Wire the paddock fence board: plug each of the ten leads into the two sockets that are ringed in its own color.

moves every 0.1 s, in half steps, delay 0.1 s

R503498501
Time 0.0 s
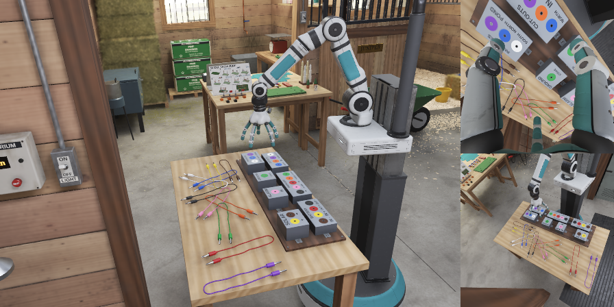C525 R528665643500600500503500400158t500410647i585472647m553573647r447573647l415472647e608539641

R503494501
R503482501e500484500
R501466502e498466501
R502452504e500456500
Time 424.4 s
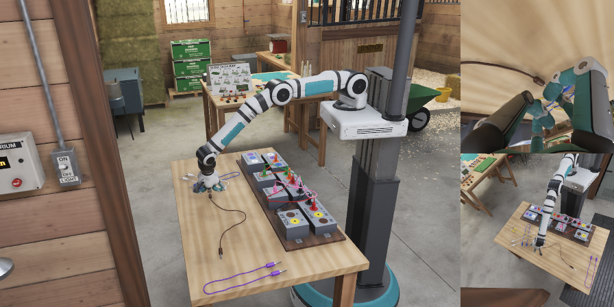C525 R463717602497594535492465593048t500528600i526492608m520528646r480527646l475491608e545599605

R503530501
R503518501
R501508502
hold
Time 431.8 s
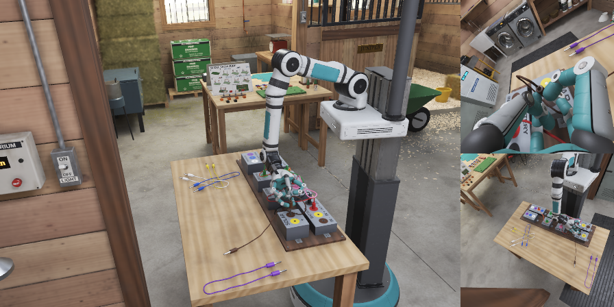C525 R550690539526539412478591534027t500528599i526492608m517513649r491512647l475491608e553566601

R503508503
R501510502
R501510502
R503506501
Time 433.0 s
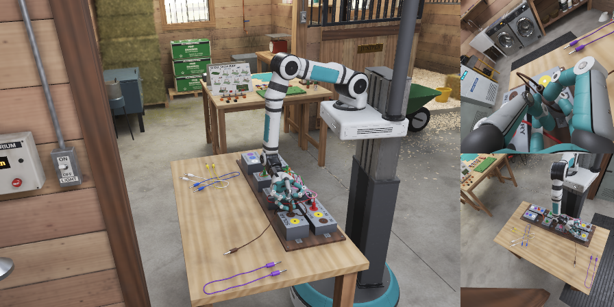C525 R550693539526539412478591534033t500528598i526492608m519517649r488516646l475491608e552568601

Rt500500502m500506500r498504500
Rm499506500r498504500
Rm500506499r497504499
Rm501505499
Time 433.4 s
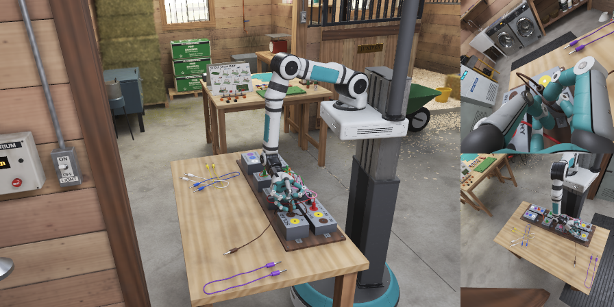C525 R550693539526539412478591534040t500528600i526492608m519524648r485520646l475491608e552568601

Rm502504499r497504500
Rt500500499m501503499r496506501
Rr496506501
Rt500500499
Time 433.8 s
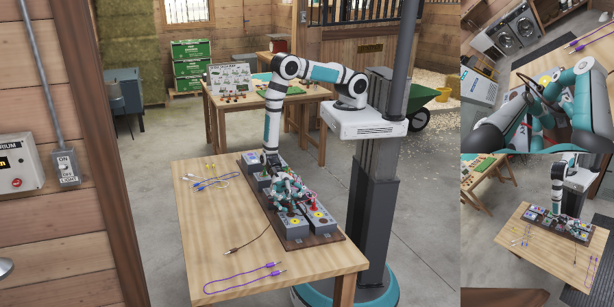C525 R550693539526539412478591534046t500528599i526492608m520528647r482525646l475491608e552568601

hold
hold
R503484501509496507500t500500501
R503472501521492513500
R502474499529490516500
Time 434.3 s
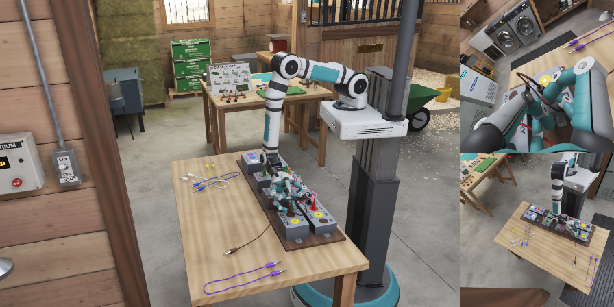C525 R550692539526542413476590536049t500528599i526492608m520528647r480528646l475491608e553566601

R502482499531490515500t500500501
R502484499531490515500
R502484499531490517500
R502484499531488517500
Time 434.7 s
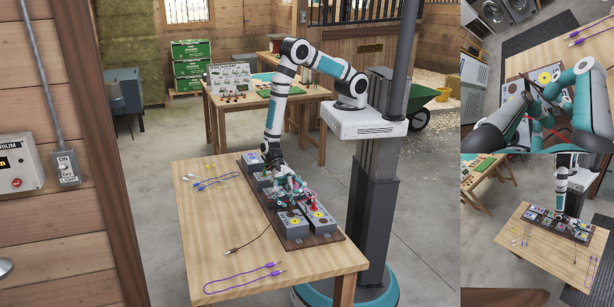C525 R550689539526563427463577553049t500528600i526492608m520528647r480528646l475491608e562552598

R502484499531488517500
R502486499531490517500
R502486499531490517500
R502484499531488515500
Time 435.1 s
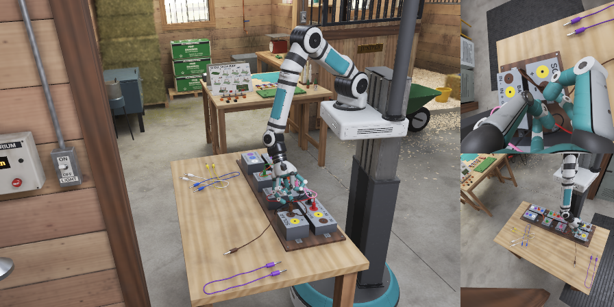C525 R550686539522581446449557565049t500528600i526492608m520528647r480528646l475491608e572542595

R502484499531488515500
R501486497531490517500
R501486497531490517500
R501488497531490517500
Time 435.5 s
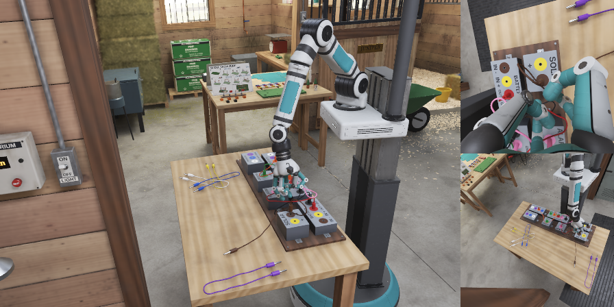C525 R550684539515594468438534571049t500528600i526492608m520528647r480528647l475491608e580536591

R501488497531490517500
R501488497531490517500
R500490500529490516500
R498494501519494509500
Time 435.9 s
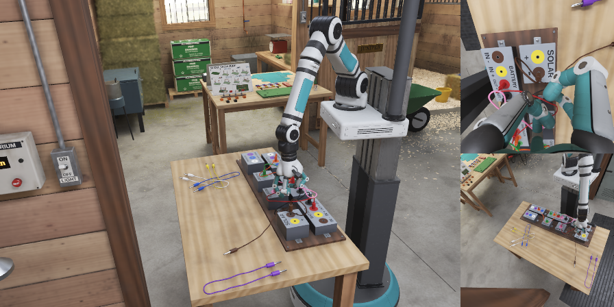C525 R550682538504600491430509570049t500528600i526492608m520528647r480528647l475491608e587535586

R501496502508498503500
hold
hold
Rt500497511m498496500r502497500
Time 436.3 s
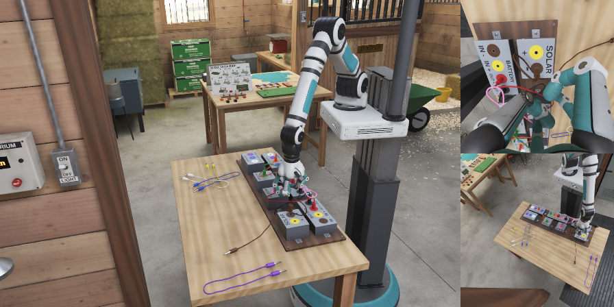C525 R549681538500600500427500569049t500528600i526492608m520528647r480528646l475491608e589535583

Rt500484529
Rt500477534m498497500r502497500
Rt500483517
R502498504t500483510
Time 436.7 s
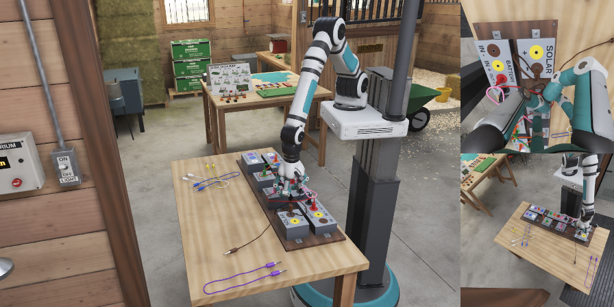C525 R549681538500600500427500569033t500511630i526492608m518525647r482525646l475491608e589535583

Rt500482508
Rt500480510
Rt500480508
Rt500483504
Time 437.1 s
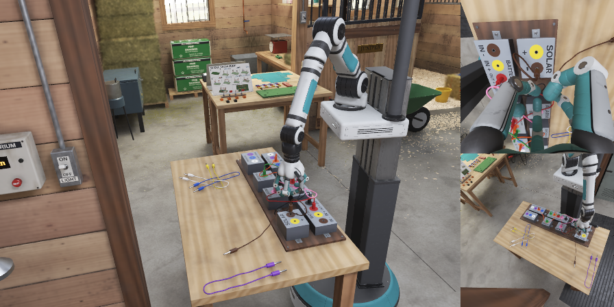C525 R549681538500600500427500569032t500490640i526492608m518525647r482525646l475491608e588535583

Rt500488502
Rt500493500
hold
R501502502t500497501
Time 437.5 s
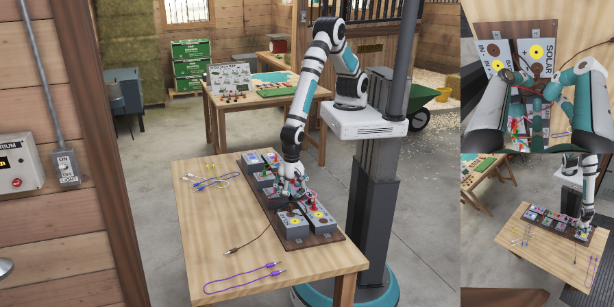C525 R549681538500600500427500569041t500476643i526492608m518525647r482525646l475491608e588535583

R502524504t500494504
R502544504
R503542501
R503530503
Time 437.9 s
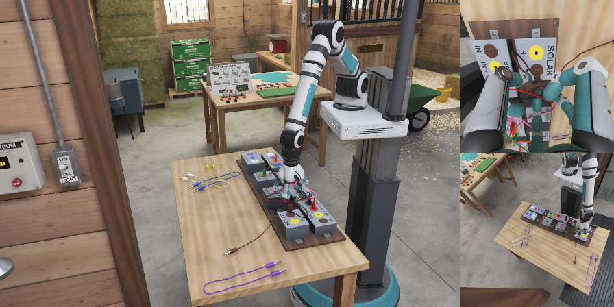C525 R549686538500600500427500569045t500471646i526492608m518525647r482525646l475491608e586539581

R502516504
R502504504
hold
hold
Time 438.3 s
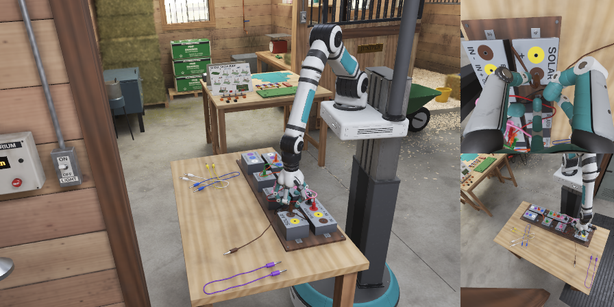C525 R549690538500600500427500569045t500470646i526492608m518525647r482525646l475491608e585541580

Rt500509501m494492500r505492500
Rt500512503m495493501r505493501
Rt500512502m495493501r505493501
Rt500514499m495493500r505493500
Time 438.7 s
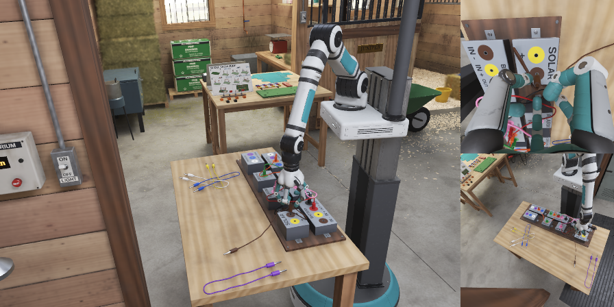C525 R549690538500600500427500569031t500478649i526492608m514520648r486520647l475491608e585541580

Rm495493500r505493500
Rm494492499r505493500
Rm494491498r506492498
Rt500505498m493490496r507490496
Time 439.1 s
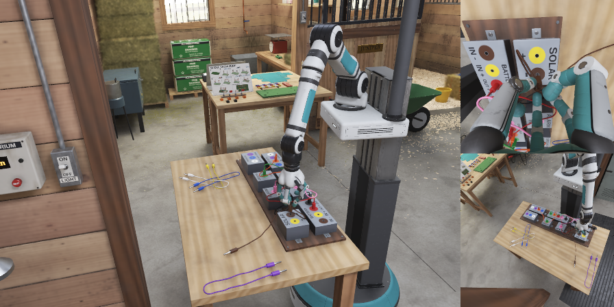C525 R550690538500600500427500569016t500485649i526492608m510513648r490513648l475491608e585541579

Rm494492496
Rm491488493
Rr505495497
Rr507494496
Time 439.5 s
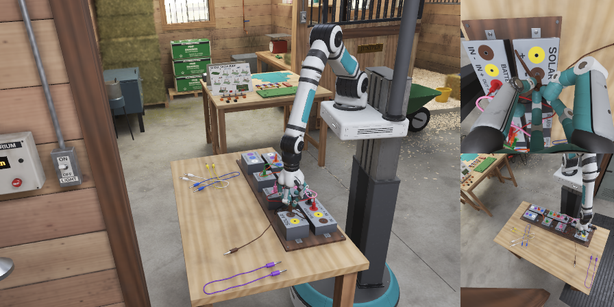C525 R549690538500600500427500569007t500485649i526492608m507509647r494505645l475491608e585541580

Rr510493494
R501504502r512492493
R501510502r513492491
R501516502r514493490
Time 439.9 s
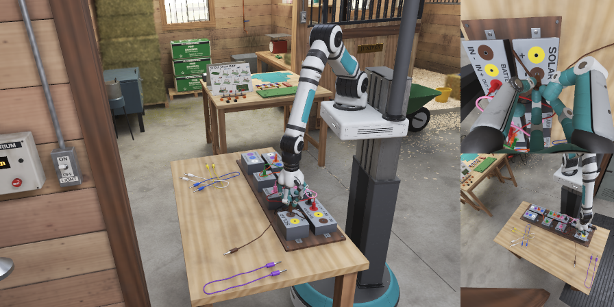C525 R549691538500600500427500569005t500484649i526492608m508506647r497503645l475491608e585542579

R501518502
R500520500
R500524500t500509495r500505501
R500528500t500513493r500508502
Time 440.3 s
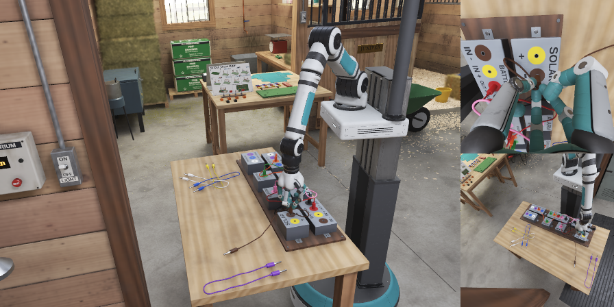C525 R549693539500600500427500569002t500485649i526492608m509503646r497500643l475491608e584543578

R500530500t500517490r500510503
R501524502t500519489r502509502
R504522505t500519489r503500499
R505512507t500520489r503495498
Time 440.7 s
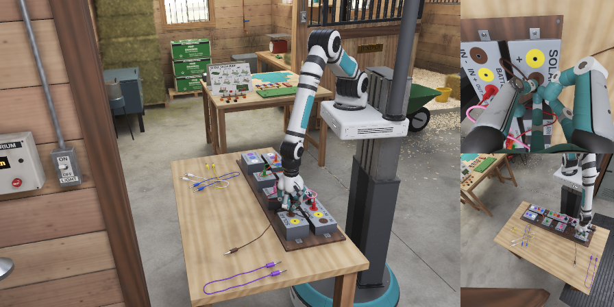C525 R549696538500600499427500569004t500489647i526492608m504505645r494511647l475491608e583545577

R503500507
R503496507
R501492508t500499500r505493496
Rt500498500
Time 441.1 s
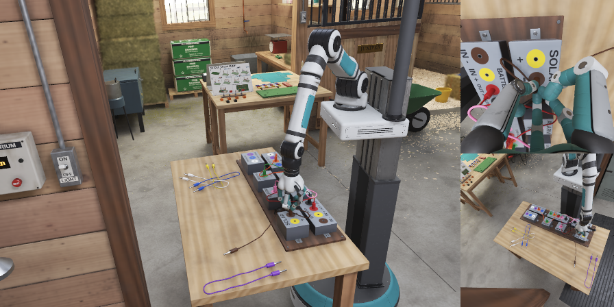C525 R549696538500600500427500569004t500491647i526492608m504507646r493510648l475491608e583545577

Rt500498499
Rt500502497
Rt500506496
R504496500t500496498m503508501r496508501
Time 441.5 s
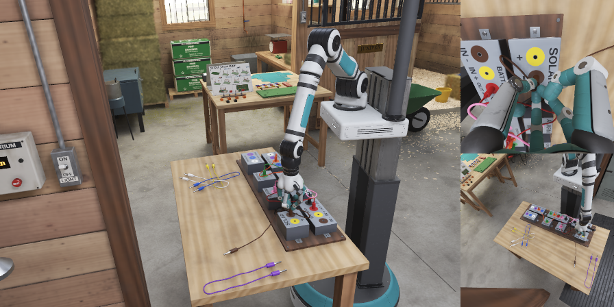C525 R549695539500600500427500569004t500486647i526492608m505503645r493506646l475491608e583544578

Rt500489497
Rm503508501r496508501
Rt500485499m504508500r496508500
Rt500489502m505507500r495508500
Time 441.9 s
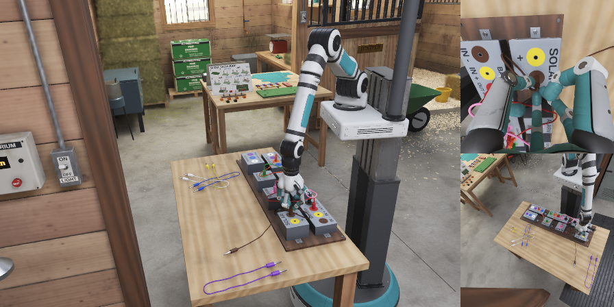C525 R549695538500600500427500569018t500478644i526492608m508510646r490513647l475491608e583544578

Rt500494502m505507500r495507499
Rt500499502m506508500r494508500
Rm507509501
hold
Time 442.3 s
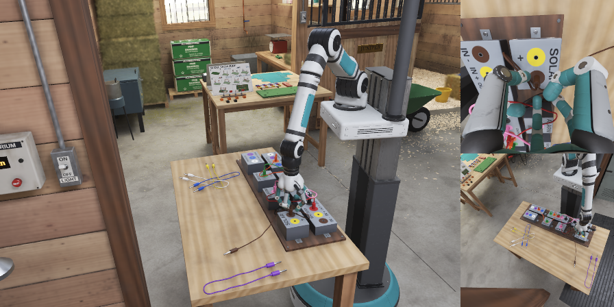C525 R549695538500600500427500569038t500469646i526492608m514519646r484522646l475491608e583544578

hold
R502454504
R501410502501498502500
R501396502501486506500
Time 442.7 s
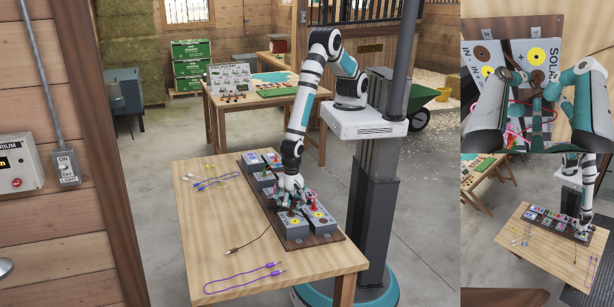C525 R549689538500600500427500569045t500469647i526492608m518524647r482525647l475491608e587538582

R497406499500472511500
R477416488502468514500
R458430479502468514500
R441452469502466514500
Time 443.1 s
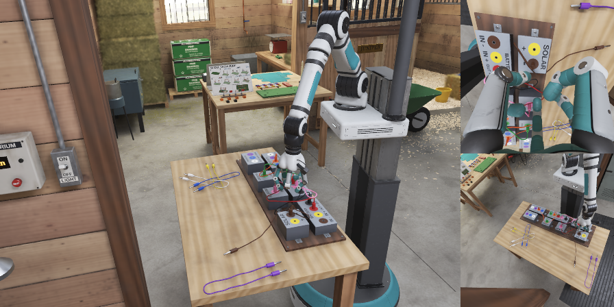C525 R547671537493600500417494556045t500469647i526492608m518524647r482525647l475491608e593530587

R428472464504466514500
R422492462502468514500
R422506462502468514500
R425520463502466514500
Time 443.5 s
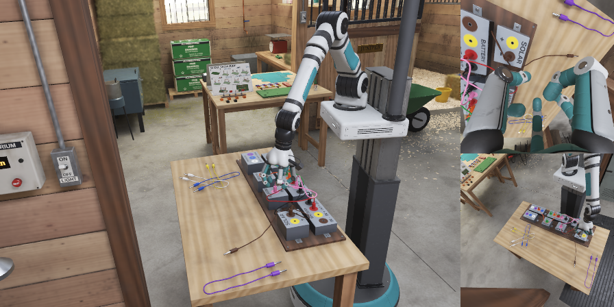C525 R531664529483598498407484533045t500469647i526492608m518524647r482525647l475491608e591532586

R428530464500466515500
R431540467500468515500
R436546469500468515500
R442556471500466515500
